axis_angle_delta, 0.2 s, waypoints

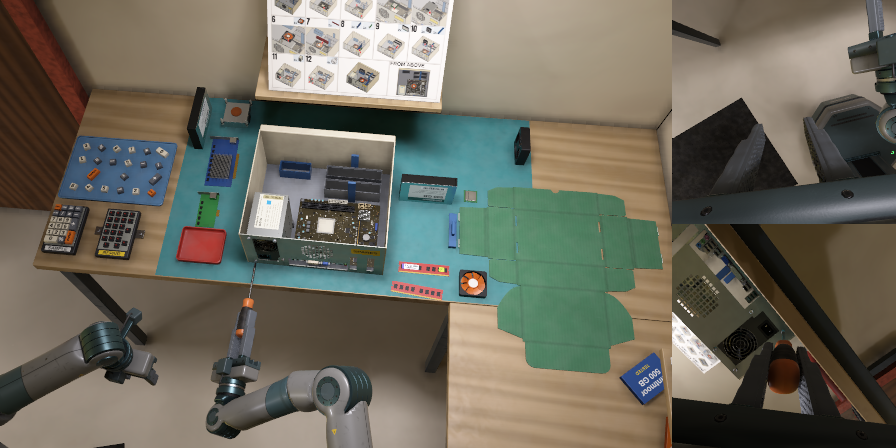R 693 121 869, 100 -2 -4, -1 74 -68, 29. L 500 318 962, 0 0 -100, -12 -99 0, 50. Base. Camera 206 -177 2401, 45 6 -89, 11 -99 -1

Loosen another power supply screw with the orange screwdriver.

right position: 0.7 0.1 0.0; rotation: 1.00 -0.02 0.00 10.1; gripper: 2.0
left position: 0.0 0.0 0.0; rotation: -0.94 -0.21 0.27 0.4
base: -0.1 0.0 0.0
